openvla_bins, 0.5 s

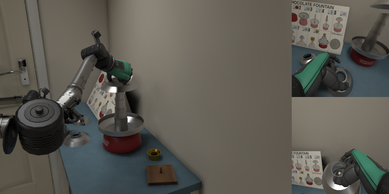R -106 -73 994, -20 45 87, 96 -9 27, 34, tips 15 13 124, 16 78 125, 6 45 63, -10 42 56, -22 42 51. L -318 133 1120, 55 83 -13, -60 28 -75, 48, tips 16 -4 124, 15 -90 125, 7 -43 74, -10 -40 66, -21 -39 60. Base. Camera 567, 0 -94 -33

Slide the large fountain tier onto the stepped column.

129 140 139 128 128 128 50 128 128 128 128 128 128 128 128 128 128 128 128 128 128 128 128 129 128 128 128 128 127 128 128 128 128 128 128 128 128 128 128 128 128 128 128 128 128 128 128
